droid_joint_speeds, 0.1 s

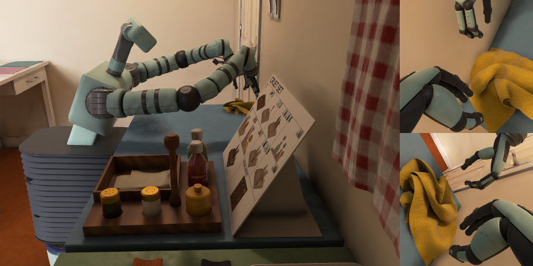R joints 113 37 -44 57 113 -87 -23, 749 -28 104, 36 0 -93, 11 99 4, 28, tips 13 19 104, 18 59 105, 3 59 105. L joints 113 60 -60 85 106 -84 49, 704 125 89, 1 -1 -100, -88 47 -2, 28, tips 13 -19 104, 18 -60 105, 3 -59 105. Torso joints 46. Base. Camera 503 -1421 482, 0 93 -37, 100 -1 -2

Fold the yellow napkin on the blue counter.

[-0.04, -0.25, 0.02, -0.42, -0.16, 0.21, -0.37, 0.66, 0.000, 0.000, 0.000, 0.000, 0.000, 0.000, 0.000, 0.000, 0.000, -0.14, -0.04, -0.08, -0.08, -0.34, 0.15, 0.19, 0.65, 0.000, 0.000, 0.000, 0.000, 0.000, 0.000, 0.000, 0.000, 0.000, 0.000, 0.000, 0.000, 0.00]
